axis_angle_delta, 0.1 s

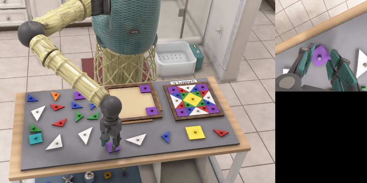R 849 -215 906, 0 0 -100, -66 -75 0, 40. Base. Camera 1801 -341 2124, -71 17 -68, 18 98 6

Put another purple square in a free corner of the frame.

position: -0.1 0.1 -0.5; gripper: 3.0
base: 0.0 0.0 0.0
